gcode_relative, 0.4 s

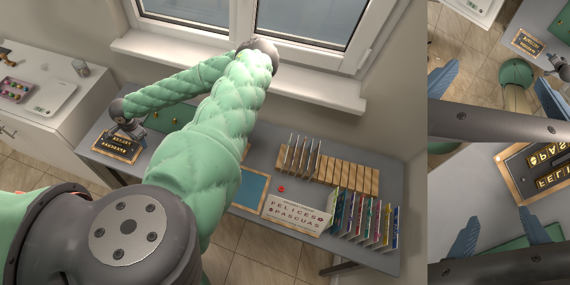R 585 53 873, 1 0 -100, 56 83 0, 57. L 678 424 1416, 0 0 -100, 0 -100 0, 110. Base. Camera 46 -337 1783, 52 7 -85, 7 -100 -4

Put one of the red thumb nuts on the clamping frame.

T1 G91 G1 X-26.6 Y-106.9 Z1.2 A0.6 B0.1 C-13.8 S57.4
T2 G91 G1 X-0.2 Y0.9 Z-0.2
